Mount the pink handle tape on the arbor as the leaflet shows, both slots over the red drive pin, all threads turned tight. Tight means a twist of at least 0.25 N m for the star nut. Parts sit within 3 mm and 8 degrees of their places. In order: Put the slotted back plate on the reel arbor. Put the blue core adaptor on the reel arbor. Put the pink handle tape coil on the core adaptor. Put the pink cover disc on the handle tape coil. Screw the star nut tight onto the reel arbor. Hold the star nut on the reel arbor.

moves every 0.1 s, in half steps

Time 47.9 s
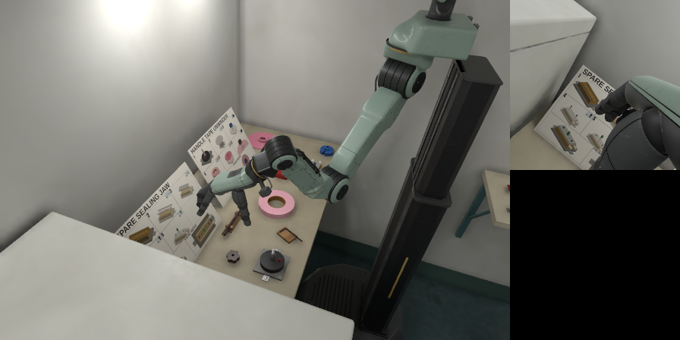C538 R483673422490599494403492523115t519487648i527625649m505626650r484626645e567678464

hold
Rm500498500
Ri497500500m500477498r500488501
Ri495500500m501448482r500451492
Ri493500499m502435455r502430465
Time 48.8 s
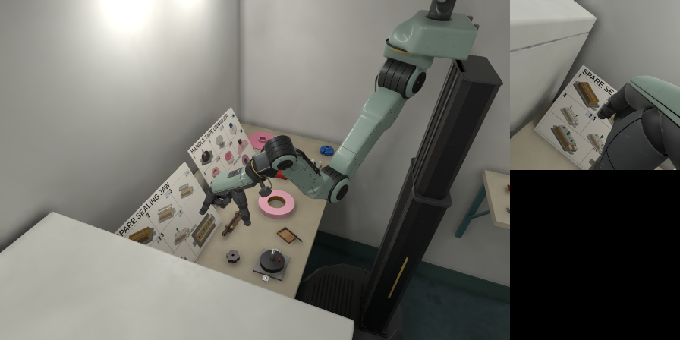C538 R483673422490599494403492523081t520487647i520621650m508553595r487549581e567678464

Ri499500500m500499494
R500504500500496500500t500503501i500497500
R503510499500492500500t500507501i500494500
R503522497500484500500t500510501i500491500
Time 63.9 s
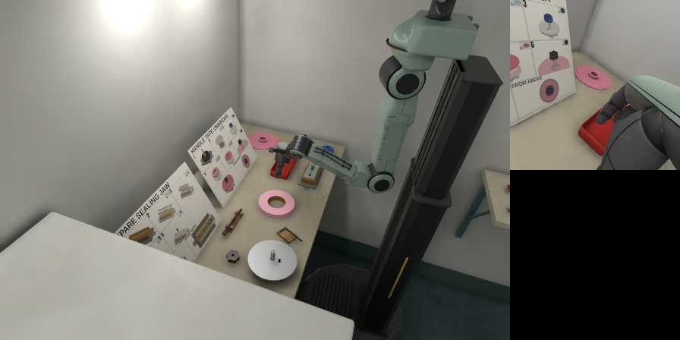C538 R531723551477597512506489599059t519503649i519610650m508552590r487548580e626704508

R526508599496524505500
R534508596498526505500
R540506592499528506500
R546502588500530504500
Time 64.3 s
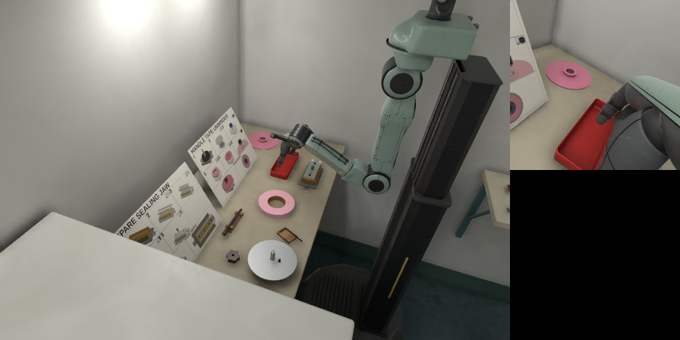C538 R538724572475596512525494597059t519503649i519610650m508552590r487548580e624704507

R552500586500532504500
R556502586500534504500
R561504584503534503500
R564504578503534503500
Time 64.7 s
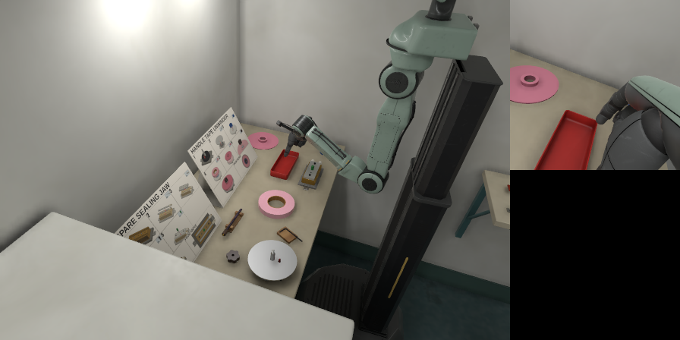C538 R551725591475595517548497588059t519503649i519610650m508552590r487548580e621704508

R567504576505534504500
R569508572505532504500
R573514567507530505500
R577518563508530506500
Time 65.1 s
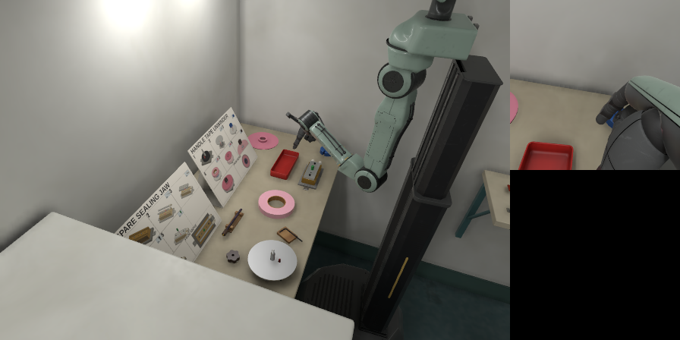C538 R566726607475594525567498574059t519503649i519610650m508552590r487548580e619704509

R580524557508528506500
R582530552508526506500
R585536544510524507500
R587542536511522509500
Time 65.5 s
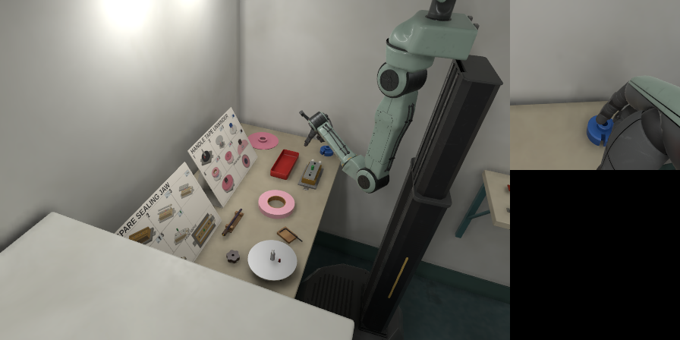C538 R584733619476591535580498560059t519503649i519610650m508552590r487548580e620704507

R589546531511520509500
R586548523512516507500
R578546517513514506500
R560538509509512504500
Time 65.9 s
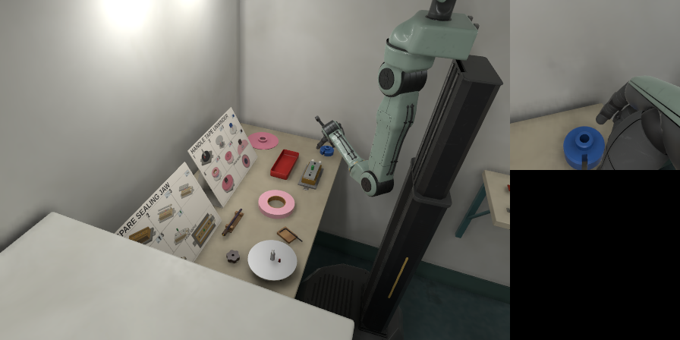C538 R603742625474586545587500549059t519503649i519610650m508552590r487548580e622704500

R538524504505508502500
R517512501504504502500
hold
hold
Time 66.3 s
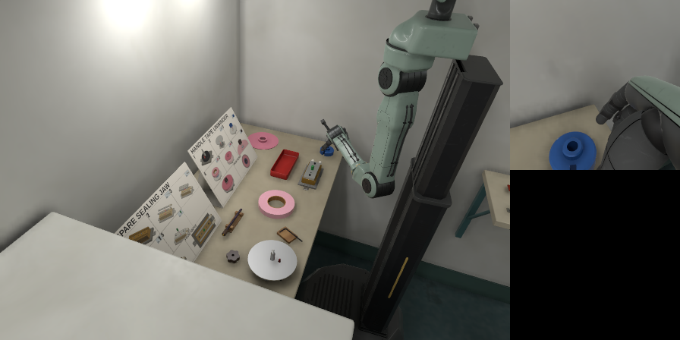C538 R608745625474584548589500546059t519503649i519610650m508552590r487548580e623704498

hold
R499506506
R498514514
R497524523
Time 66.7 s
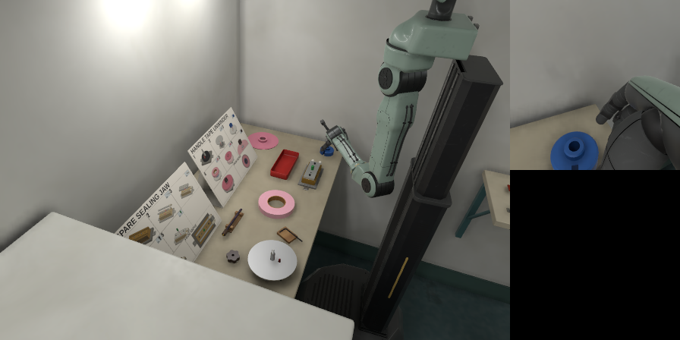C538 R607747627475584548589500546059t519503649i519610650m508552590r487548580e622704499

R495534526
R491534525
R491530520
R494522513
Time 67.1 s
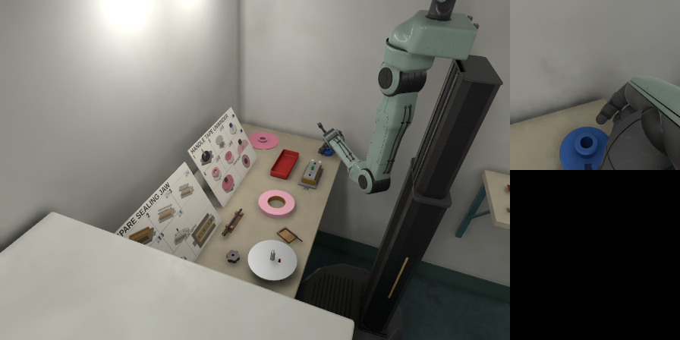C538 R606754632475584548589500546059t519503649i519610650m508552590r487548580e620704505

R497514507
hold
hold
R500500500t500502500i500497500
Rt500505500i500494500
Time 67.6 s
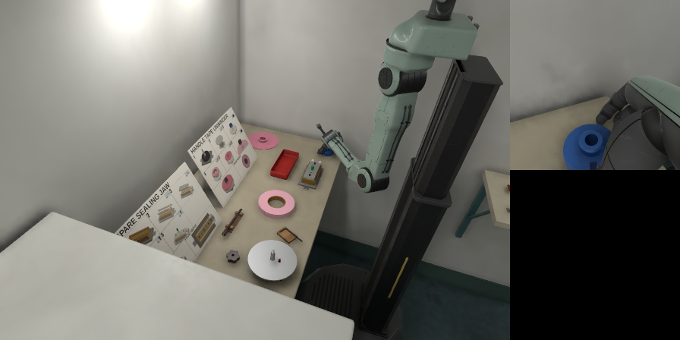C538 R606756633475584548589500546058t519503649i519609650m508552590r487548580e620704506

Rt500508500i500491500
Rt500510500i500490500
Rt500511500i500489500
Rt500499500i500499500
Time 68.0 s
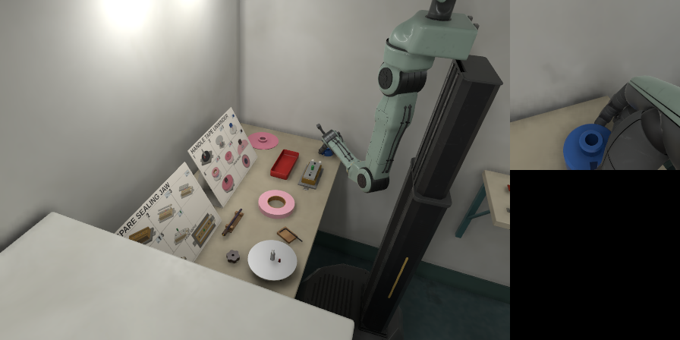C538 R606756633475584548589500546047t519510649i519600650m508552590r487548580e620704506

Rt501512500i501487500m500500498r500500498
Rt502526497i503474497m500500496r500500496
Rt502537494i504464493
Rm500500496r500500496
Rt503538493i505462492m500500496r500500497
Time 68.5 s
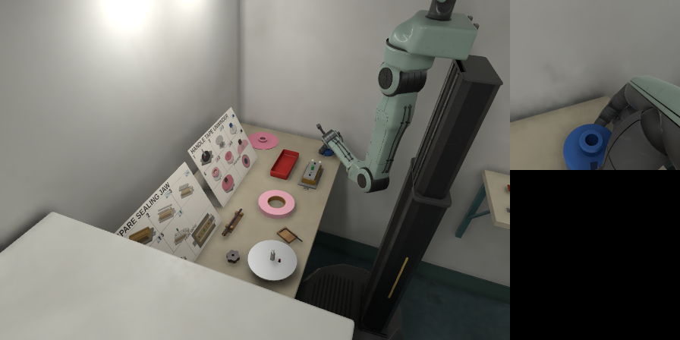C538 R605756633475584548589500546044t519512649i519598650m508552585r487548575e620704506

Rm500500496r500500497
Rm500500496r500500497
R500498500
R498490499m500500496r500501497
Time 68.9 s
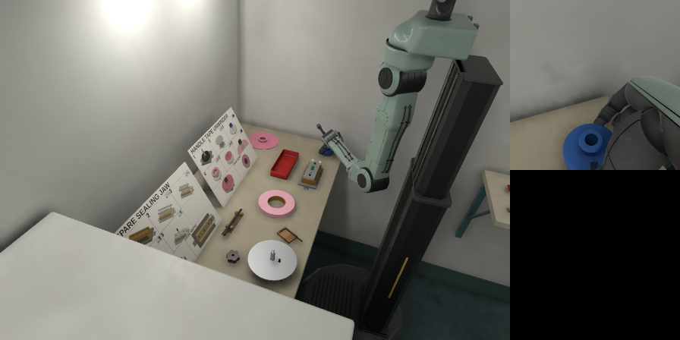C538 R605756633475584548589500546044t519512649i521598650m508553580r487548572e620704506

R495478498
R480462491501496498500m500501497r500501497
R462452481501494498500
R442450472500490500500t504537493m500501498r500501498
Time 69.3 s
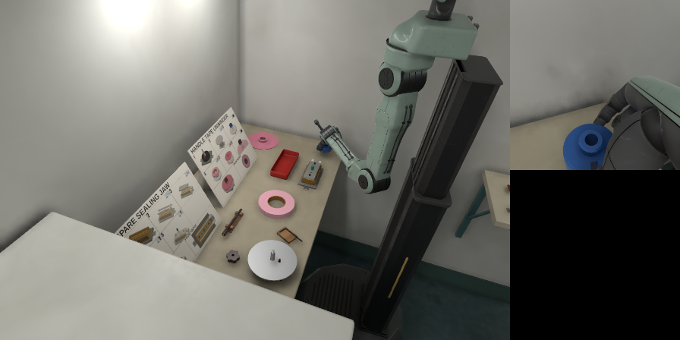C538 R599747630474584548587499549044t519512649i521599650m508553577r487550569e621704505

R426452465500486500500
R417456461500484500500r499502499
R416458457500484500500
R420462454500484500500
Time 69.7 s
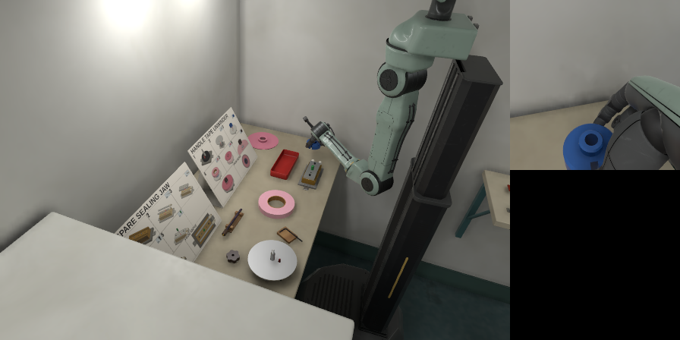C538 R581737621470584545581498558044t519512649i521599650m508554576r486552567e623704503

R421466452500482500500
R422468448500482500500
R422470444500482500500
R424472440499482502500
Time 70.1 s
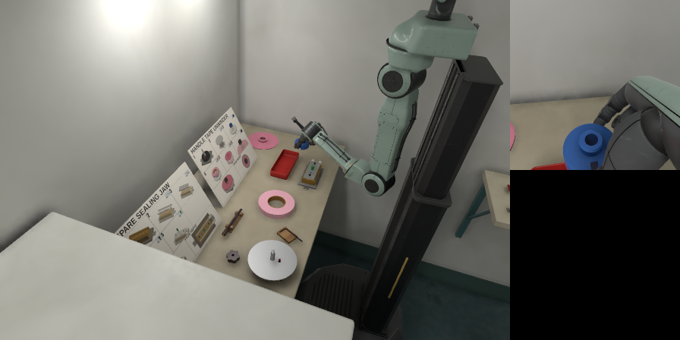C538 R564730609465584542573497568044t519513649i521599650m508554576r486552567e624704503

R427476437499482502500t505537493
R429480434500480500500
R432482431500480500500
R436484428499482502500
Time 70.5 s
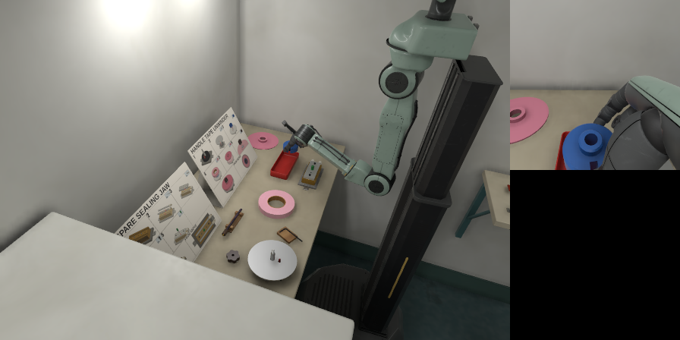C538 R549726594460584538564496577044t520512649i521599650m508554576r486552567e626704504

R437486424499482502500
R442490420500480500500
R445492417498478499500
R447492411498478499500
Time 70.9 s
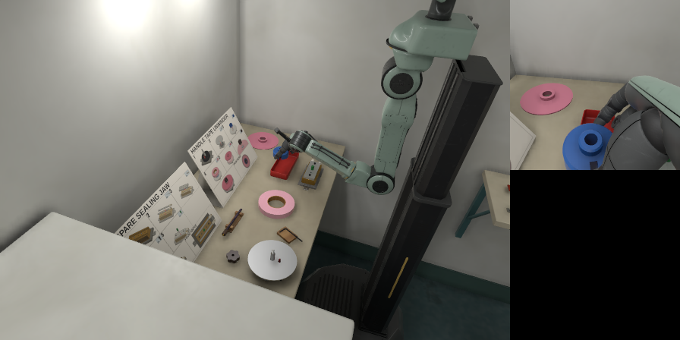C538 R536724576456584532552496585044t520512649i521599650m508554576r486552567e628704506

R451492408500478500500
R456496406499478502500
R461496406497478501500
R465496406498476499500
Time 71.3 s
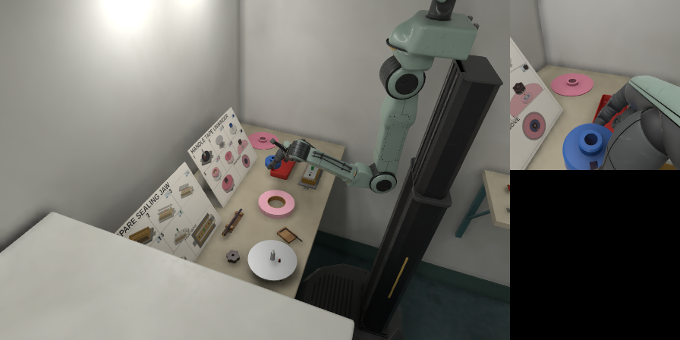C538 R527722556451583525539495592044t520512649i521599650m508554576r486552567e628704508

R470498404498476499500
R475498404497476501500
R477496403497474501500
R480496402497474501500
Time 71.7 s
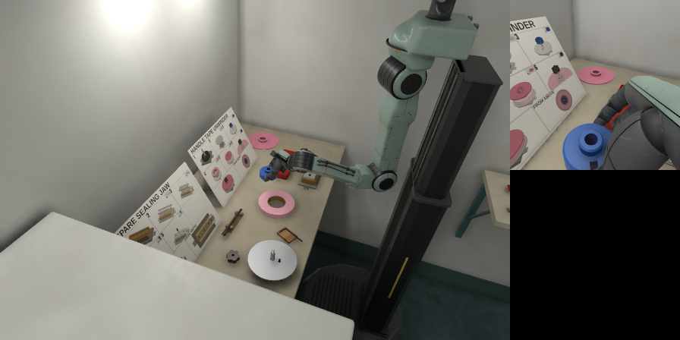C538 R521722534447583516522495597044t520512649i521599650m508554576r486552567e629704510

R485496401497474501500
R486496402496472500500
R487498405494472499500
R487498405491470500500
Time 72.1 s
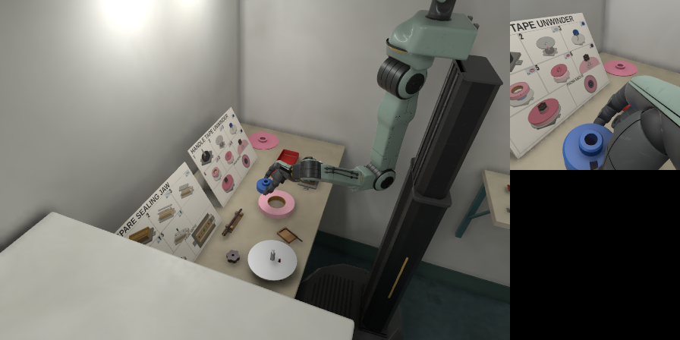C538 R518721512445583503502497600044t520512649i521599650m508554576r486552567e627704512

R488498403491468500500
R491500402492466499500
R490502404492464499500t505537493i503463492
R491506406492462499500
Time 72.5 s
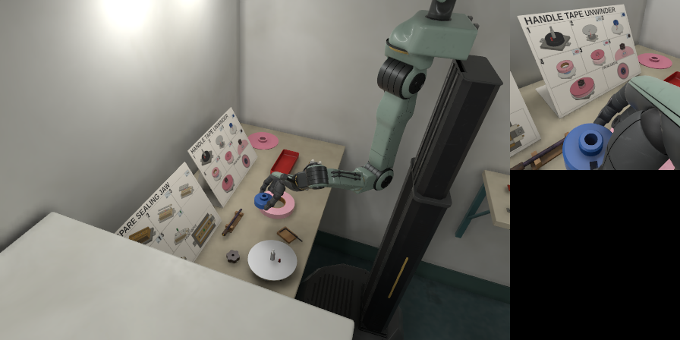C538 R516721490447584486477502597044t521512649i520599650m508554576r486552567e626704512

R497512409494464499500
R503516409496464498500
R509518410498464499500
R514522408500464500500
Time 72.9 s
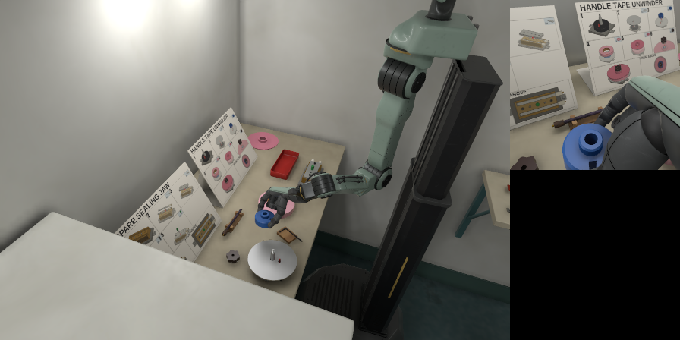C538 R517725470453584471453504588044t522512649i519598650m508554576r486552567e625704513

R521526409502466501500
R525528413502468501500t502537493
R527526420502470501500
R520520439501478503500
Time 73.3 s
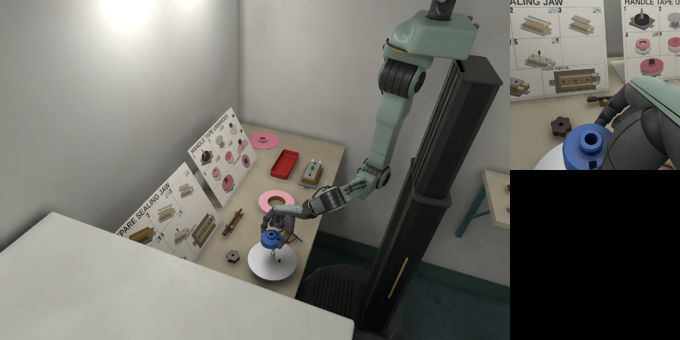C538 R522730451460584464434501576044t522512649i519598650m508554576r486552567e624704514

R512514462501486503500t501537493
R508506482500492500500
hold
R500500500
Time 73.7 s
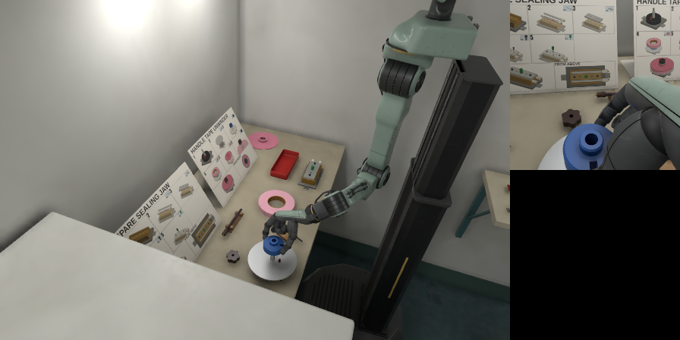C538 R524732448461584463431500572044t521512649i519599650m508554576r486552567e624704514

hold
hold
R500506500
R500514500502498501500
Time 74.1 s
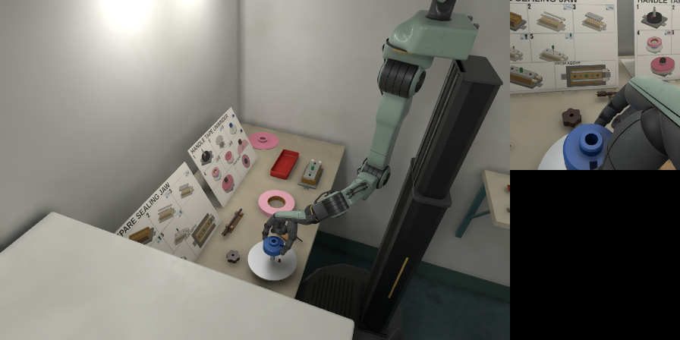C538 R523733448461584462431500572044t521512649i519599650m508554576r486552567e624704514

R500524500t501537493i505462492
R501532498502498501500
R503538499
R502538501
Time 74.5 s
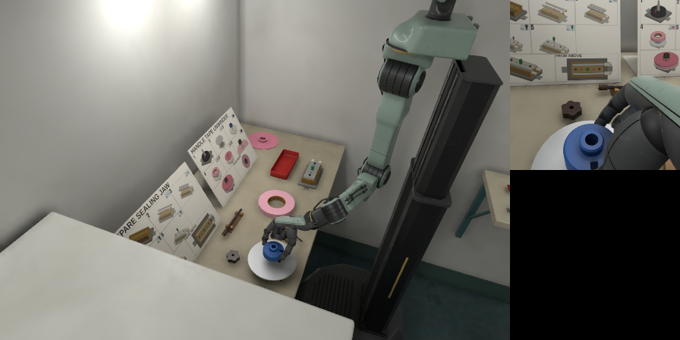C538 R524740447461584463430499571044t519513649i519599650m508554576r486552567e625704515

R500538500
R500536500
R500528500
R502518501
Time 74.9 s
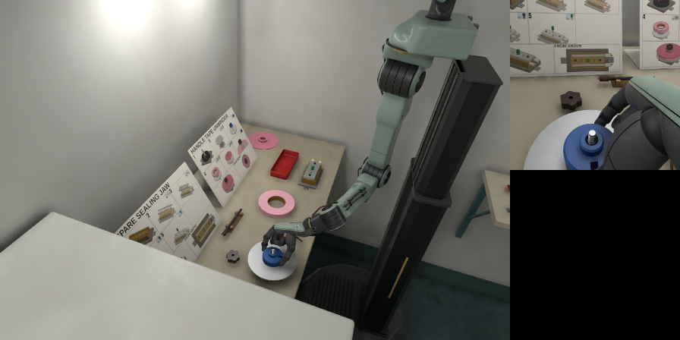C538 R523748447461584463430499571044t519513649i519599650m508554576r486552567e625704515

R501508503
hold
R500504500
hold
R500500500500500500500
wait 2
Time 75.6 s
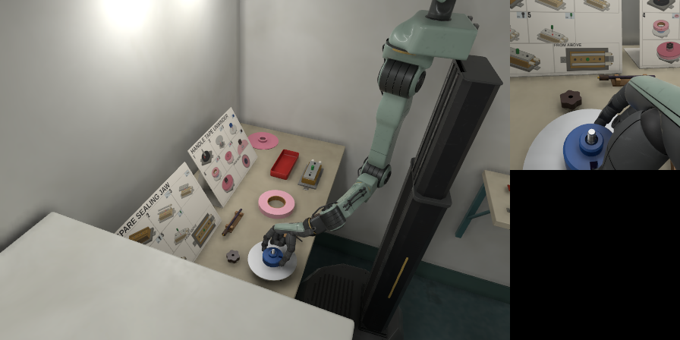C538 R524748447461584463430499571044t520512649i519599650m508554576r486552567e625704515

hold
R500500500
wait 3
Rt502535494i505464493
Rt500517498i502482498
Rt500499500i499500500
Ri499500500
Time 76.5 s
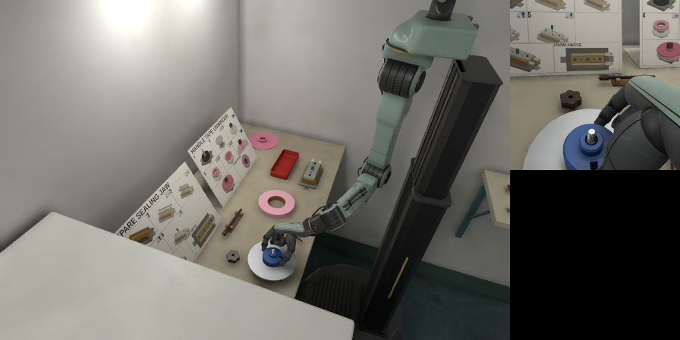C538 R524748447461584463430499571047t520511649i519600650m508554576r486552567e625704515

Ri499501500
Rt500501500
Rt500499500i500501500
Rt500495500i500505500m500500501r500499501
Ri501506500m500499507r500498506
Rt500498500i501504500
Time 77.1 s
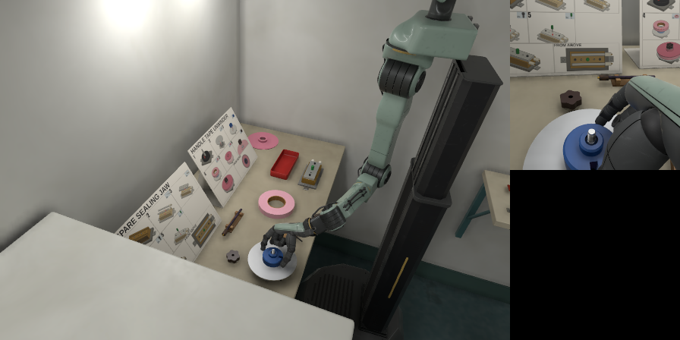C538 R524748447461584463430499571054t520506649i519606650m508553579r486550571e625704515

Rm500500507r500499506
R502496501t500497500i500503500m500500507r501499506
R501488503m500500506r501499506
R504470506i500503500m500500505
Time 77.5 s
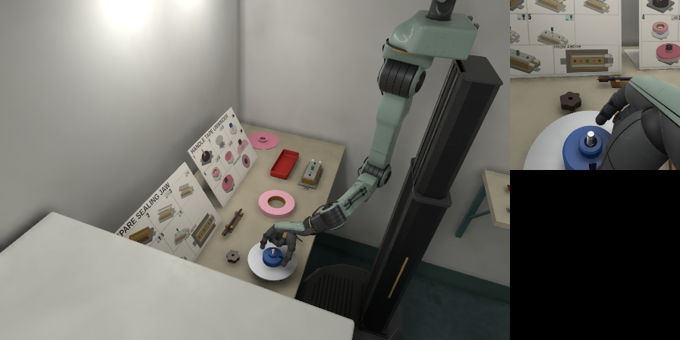C538 R524746448461584463430499571058t520503649i520609650m508553588r487549578e625704516

R507448510t500499500i500501500
R498434519503496499500t500497500i500504500m500500501
R486432531503490497500t500493500i500507500
R472442544504486495500t500490500i500510500
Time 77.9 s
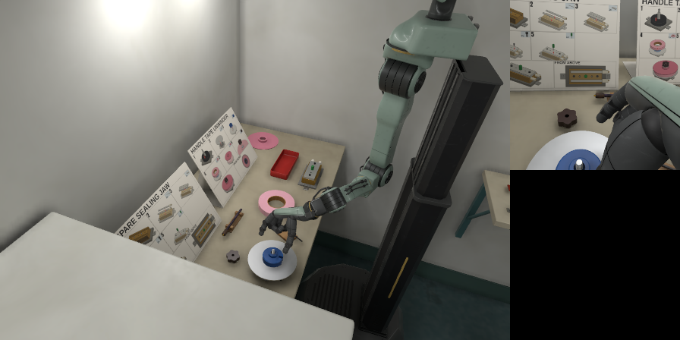C538 R523732453464585462426499568066t520498649i519615650m508553589r487549579e627704517

R462458557505482493500t500489499i500509499
R457470562507478494500t500491498i500508498
R460478565507478494500t500494499
R466482568509480495500
